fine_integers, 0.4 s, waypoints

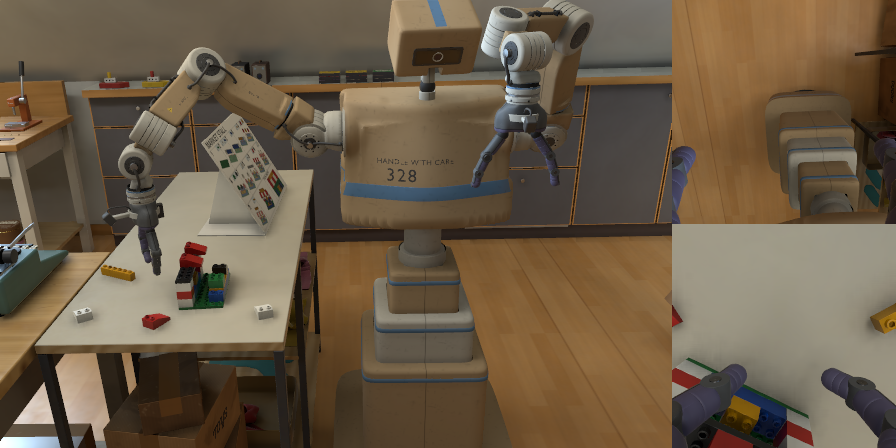R 274 -634 76, 0 0 -100, -85 -53 0, 54, tips 0 -36 146, 0 35 146. L 386 128 293, 0 0 -100, 0 -100 0, 126, tips 0 75 146, 0 -74 147. Base. Camera 1514 -170 666, -93 -4 -38, -3 100 -3
27388,-63368,7626,-27506,15161,5,5433,0,-3559,14614,0,3534,14635,38632,12828,29302,-31399,6,-2,12610,0,7456,14602,0,-7403,14656,0,0,0

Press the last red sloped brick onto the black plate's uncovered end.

27442,-63354,7629,-27516,15167,27,5516,0,-3574,14617,0,3497,14704,38750,12877,29274,-31411,5,10,12610,0,7456,14602,0,-7403,14656,6297,-693,51
